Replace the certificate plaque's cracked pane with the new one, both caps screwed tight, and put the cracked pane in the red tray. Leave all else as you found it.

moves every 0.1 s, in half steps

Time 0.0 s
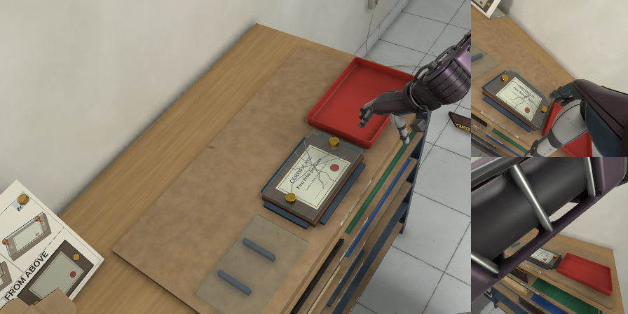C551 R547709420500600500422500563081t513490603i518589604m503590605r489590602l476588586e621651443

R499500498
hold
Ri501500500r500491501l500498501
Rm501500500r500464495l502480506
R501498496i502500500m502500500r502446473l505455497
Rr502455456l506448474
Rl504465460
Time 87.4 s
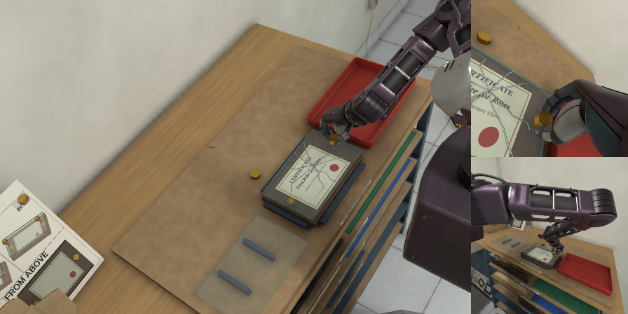C551 R526757460500600501435500576021t512522605i520555606m505555605r492534551l482534546e591674464

Rt501510498i499495499r500501498
Rt501509498l500500498
R498490499t501506499i499496499m500497499l500500499
R494476500t501504499i500497499
R475468507500498500500m500498499r500500501l500500501e500496500
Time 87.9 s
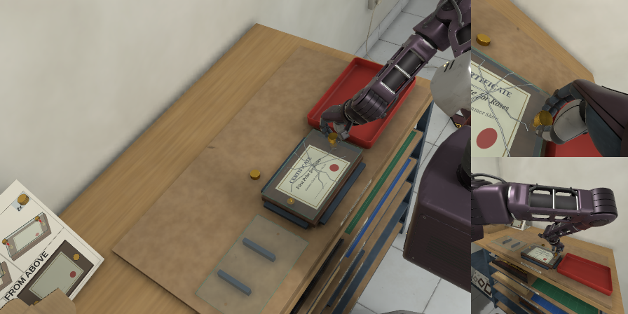C551 R525756461500600501435500576021t513522605i520555606m505555605r492535549l482534544e592673464

R444476519
R422490531500496500500t500504499m500499500r500499502l500500502e459522505
R406496535500494500500t500506499m500498500
R403498538t500507498i499496499
R404498536499496502500t501508498m500497499r500501499l501500500
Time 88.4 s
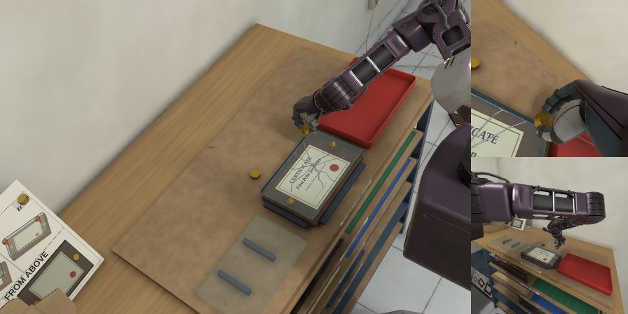C551 R506753469501600500433500574021t512522605i520555605m506555605r492534551l482534546e579675464

R418516530501496502500l501500499
R441544522501496502500t501506499e443538489
R467566511t501507499m500496499l500500499
R488570505t501508499i499495499r499500499l500500499
R498558499
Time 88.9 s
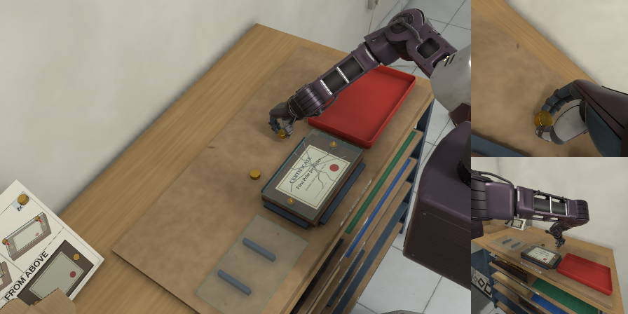C551 R493764474500600500431500572020t513522605i520555605m506555605r492535549l482534545e566683462

R503540497t500507499i499497499m500497499
R501522496t500505499m500498499
Rt500504499i500498499m500499499r500500501l500500501
R501500498r500500502
Rt501503499l500499502
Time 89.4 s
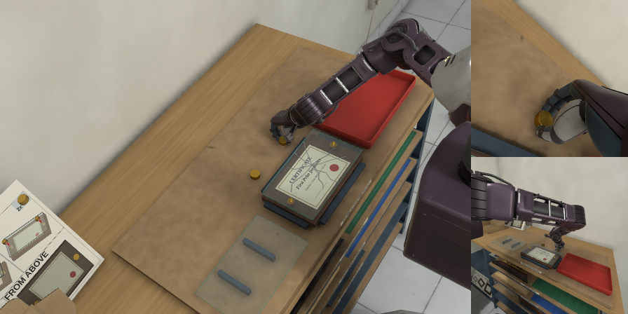C551 R493770474500600500431500572021t512522605i520555605m506555605r491535549l482534545e565687461

Rt501504499r500499502l501499502
hold
Rt500502500i500499500m500499500r500500499l500501500
Rt500499500i500501500m500501500l500500499
Rt500497500i500503500m500503500l500500499
Rt500495500i500505500m500505500l500500499
Rt500490500i500511500m500511500r500500502l500500501
Rt500492500i500509500m500509500r500499503l500500503
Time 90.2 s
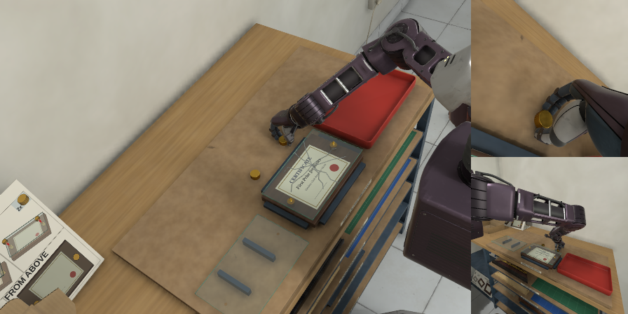C551 R493770474500600500431500572032t512517605i520561605m506561605r491535550l482534546e565687461

Rt500495500m500506500r500498503
Rr500499503l501499502
Rl501500501
Rl501500501
Rr500501501
R501496498
R501480498r500500501
